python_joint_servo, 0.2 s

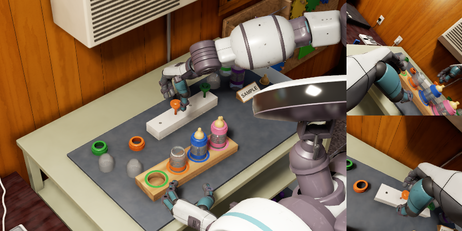R joints 133 53 -113 108 57 -60 75, 792 -243 148, 0 1 -100, 99 -12 -1, 61, tips 21 17 153, 30 98 154, 5 99 154. L joints 49 34 -75 136 -50 -81 155, 517 -50 91, 70 -68 -23, -70 -72 1, 69, tips 21 -13 153, 29 -102 155, 6 -102 155. Torso joints 387. Base. Camera -216 691 1269, 56 -51 -66, -67 -74 1
right.servo_j([2.326, 0.921, -1.978, 1.888, 0.986, -1.052, 1.309])
right.gripper.move(0.061)
right.move_thumb(0.021, 0.017, 0.153)
right.move_index(0.030, 0.098, 0.154)
right.move_middle(0.005, 0.099, 0.154)
left.servo_j([0.852, 0.596, -1.316, 2.378, -0.864, -1.418, 2.702])
left.gripper.move(0.069)
left.move_thumb(0.021, -0.013, 0.153)
left.move_index(0.029, -0.102, 0.155)
left.move_middle(0.006, -0.102, 0.155)
torso.move(0.387)
base.move(0.000, 0.000, 0.000)

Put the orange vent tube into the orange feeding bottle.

right.servo_j([2.310, 0.924, -1.994, 1.801, 1.002, -0.956, 1.207])
right.move_thumb(0.021, 0.016, 0.153)
right.move_index(0.030, 0.097, 0.154)
right.move_middle(0.005, 0.098, 0.154)
left.servo_j([0.853, 0.596, -1.315, 2.380, -0.865, -1.419, 2.701])
left.move_thumb(0.022, -0.013, 0.153)
left.move_middle(0.006, -0.103, 0.155)
